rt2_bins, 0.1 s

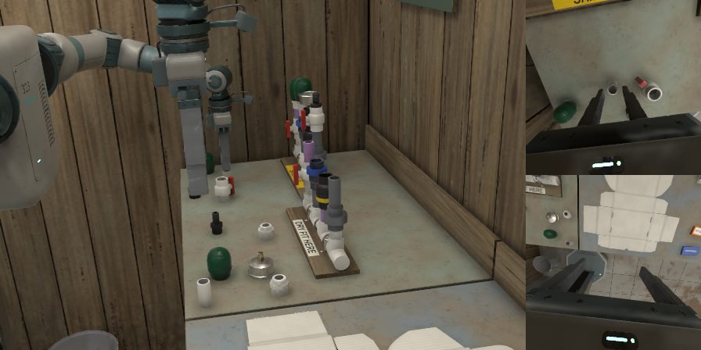R 417 -313 397, 0 0 -100, 0 -100 0, 128. L 477 594 79, 0 0 -100, 3 -100 0, 43. Base. Camera 440 -1114 682, 8 93 -36, 99 -11 -6

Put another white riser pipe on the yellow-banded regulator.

0 128 128 128 128 128 128 0 128 128 120 128 128 128 169 128 128 128
